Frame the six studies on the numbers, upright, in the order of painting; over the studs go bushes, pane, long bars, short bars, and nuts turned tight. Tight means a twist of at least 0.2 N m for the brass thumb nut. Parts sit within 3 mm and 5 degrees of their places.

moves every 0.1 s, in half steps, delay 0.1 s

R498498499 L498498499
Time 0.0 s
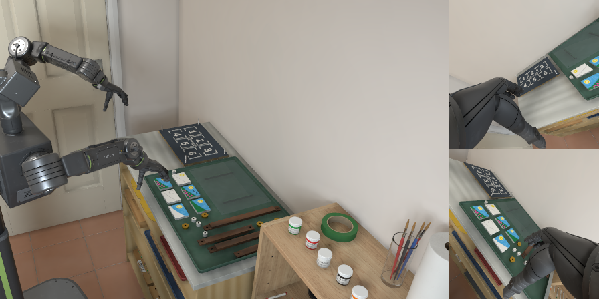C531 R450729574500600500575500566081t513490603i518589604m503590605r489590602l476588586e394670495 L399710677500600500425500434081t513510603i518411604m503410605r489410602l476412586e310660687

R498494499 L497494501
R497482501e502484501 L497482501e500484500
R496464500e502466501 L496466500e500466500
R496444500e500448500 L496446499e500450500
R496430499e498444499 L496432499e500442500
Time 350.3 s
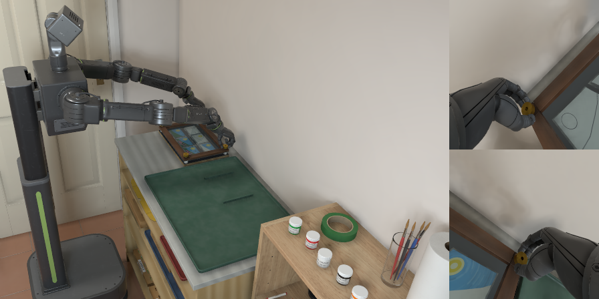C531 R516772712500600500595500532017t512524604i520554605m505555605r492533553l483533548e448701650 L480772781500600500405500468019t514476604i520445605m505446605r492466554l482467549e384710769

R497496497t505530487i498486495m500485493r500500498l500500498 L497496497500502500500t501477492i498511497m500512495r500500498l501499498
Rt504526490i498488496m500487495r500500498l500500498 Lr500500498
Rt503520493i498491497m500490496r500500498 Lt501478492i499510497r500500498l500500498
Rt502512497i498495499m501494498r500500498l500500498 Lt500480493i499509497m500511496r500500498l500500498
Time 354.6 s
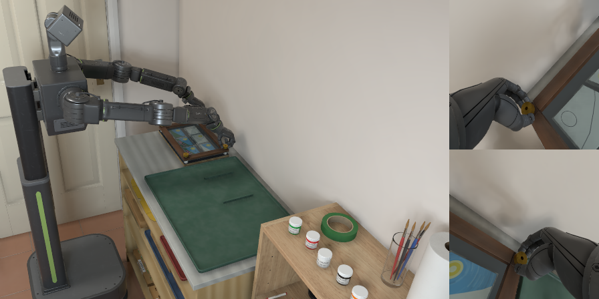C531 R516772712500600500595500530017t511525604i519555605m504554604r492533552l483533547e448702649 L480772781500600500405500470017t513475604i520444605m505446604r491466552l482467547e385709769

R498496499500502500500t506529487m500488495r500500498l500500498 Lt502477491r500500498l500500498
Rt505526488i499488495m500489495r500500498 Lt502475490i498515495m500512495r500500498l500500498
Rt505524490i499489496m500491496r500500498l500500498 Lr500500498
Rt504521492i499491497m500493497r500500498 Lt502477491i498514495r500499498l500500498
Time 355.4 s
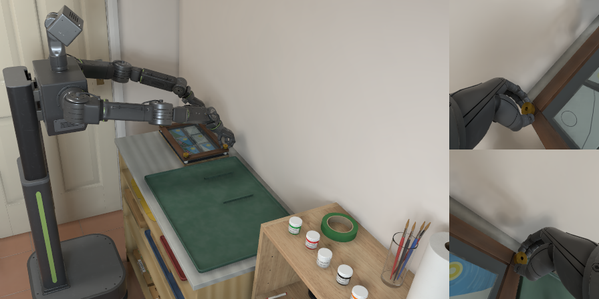C531 R516772712500600500594500533019t512523604i520555605m504554604r492533549l482534544e448702649 L480772781500600500406500466019t512477604i520445605m505446605r492466549l482466544e385709768

R496496499500440500500t500499500i500501500m500501500 L498498499500442500500t501501500i501498500m500499500
R496496499500444500500t500499500i500502500m500502500 L496498499500444500500t501501500i500497500m500498500
R497498497500460500500t500498500i500502500m500503500 L499496497501460498500t501502500i500497500m500497500
Rt500497500i500503500m500504500 Lt501503500i500497500m500496500
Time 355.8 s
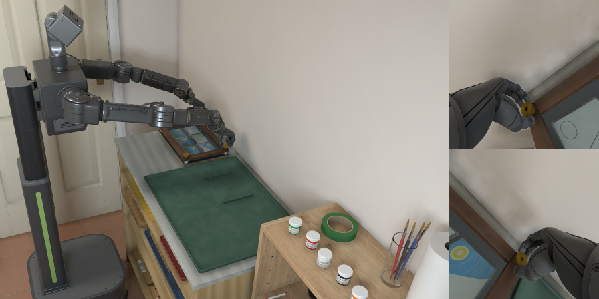C531 R516772712500600500581500558023t512521604i520557605m504557605r492533550l482534545e449703646 L480772781500600500419500442024t512479604i521442605m505444605r492466550l482466545e387709766

R496498499i500501500m500502500
Rt500497500m500501500r500500502l500500501
Rt501498500i500501500m501501500l501499502 Lm500499500r500500502l500500501
Rl501498503 Li499499500m500499500
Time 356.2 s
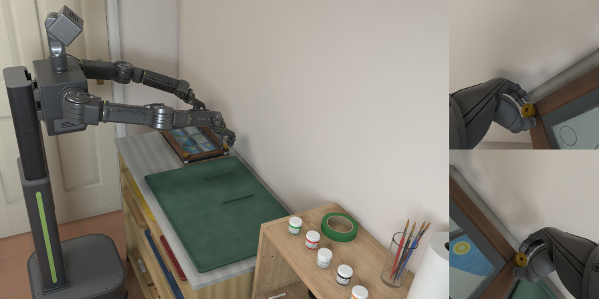C531 R516772712500600500579500561028t512518604i520559605m504559605r492533551l482533545e448704646 L481772781500600500421500439028t512481604i521440605m505441605r492466550l482466545e387709765

Rt501503501i500499501m501499501r500501504l500500504 Lt500497500i499502500m500502500r500500506l501501505
R494498498501504498500t500505500i500497500m500496500 L494498498500504500500t500496500i499504500m500504500
R494498498501508498500t500505500i500496500m500496500 L494498498500508500500t500496500r500500503e502494501
R494498498500514500500t500502500i500499500m500499500l500500501 L494498498500512500500t500501500i500504500m500504500
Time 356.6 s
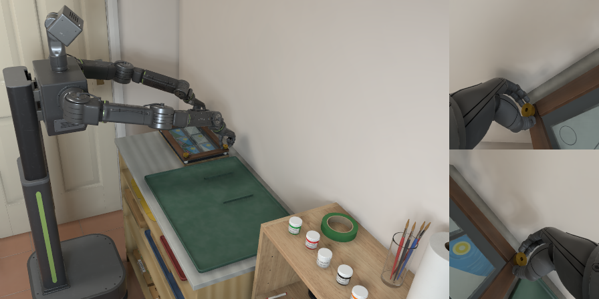C531 R516772712500600500580500560024t512521605i520557605m505557605r492534555l482533549e448704646 L480772781500600500420500440024t512480604i520443605m505443605r492467555l482467549e387709765

R496496499500520500500t501510498i500496499m500497499l500500499 L496498499500520500500t500496500i500501500m500501500
R494498498500542500500t502522492i499490497m500491496r500500498l500500498 L496498499500542500500t501486496i499505498m500505498r500499498l500500499
R494496498500560500500t504533485i498484494m499485493l501500498 L494498498500560500500t503475491i498510496m499510495r500500497l500500498
R496496499501554498500i498484494r500500498l501500498 L494498500500554500500t503471488i498512496m499512494
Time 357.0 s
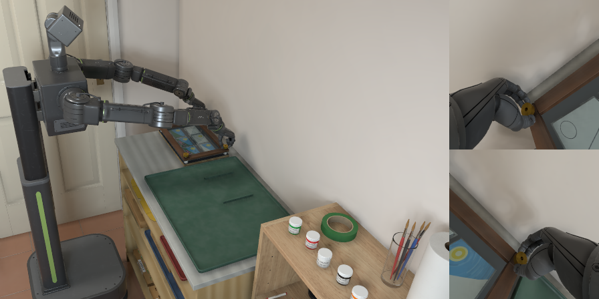C531 R516772712500600500590501544017t511525604i520555605m505555604r492534554l482533548e448702648 L480772781500600500410500456019t513477604i519445604m505445604r492466554l482467549e386708768

R498496499501536498500t506531485i497483494m499485494r500500498l501500498 Lt503471487i498513495m499513494r500500498l501500498
Rm500486494r500500498 L496496499t502471487i498516495m500514494r500500498l501500498
Rt508529487i497485495m501488495r500500498l500500498 Lt500478492i499513497m500510497r500500498
Rt507526489i498487496m501490496r500500498l500500498 Lt500479493r500500498l500500498
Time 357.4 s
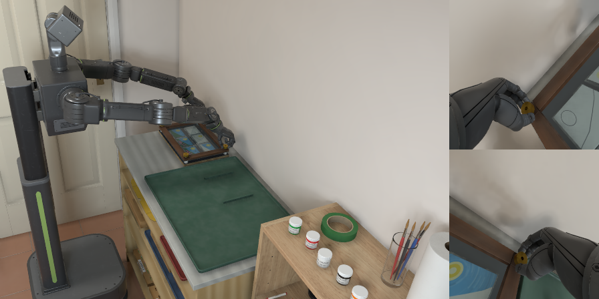C531 R516772712500600500596500530016t510525604i519554605m504553604r492534551l483533546e448702650 L480772781500600500405500470017t514475604i519445605m504446604r492466551l483467546e385709769

Rt506522492i499490497m500492497r499500498 Lt500479493i499512497m500509497r500500498l500500498
R496496499500492500500t503511497i500495499m500496499r500500499 L498498499500492500500t500489497i499506498m500505498r500500499l500500499
R498496499500476500500t499500500i500499500m499500500r500500501l500500501 L498498499500478500500t501500500i499500500m500500499r500500501l500500501
R498498499500458500500t499500500i499501500m500501500 L498498499500460500500i500499500m500499500
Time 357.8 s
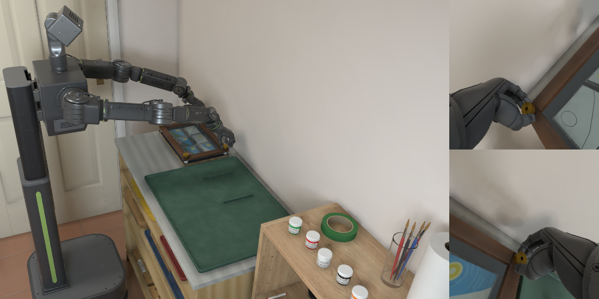C531 R516772712500600500594500533019t511524604i520555605m505554605r492534550l482533545e448702649 L480772781500600500406500466019t513477604i519445605m504446605r492467550l482467545e385709768

R496498499500442500500t499499499i499501499m500501499 L498498499500442500500t500500499i500498500m500498500
R496498499500444500500t500499499i500502499m500502499 L498498499500444500500t500500499i500497500m500498500
R497496497500460500500t500498500i500503500m500503500 L499498497501460498500t500501500i500497500m500497500
Rt501495500i500505500m500506500r500500502l500500501 Lt501502500i500497500m500497500
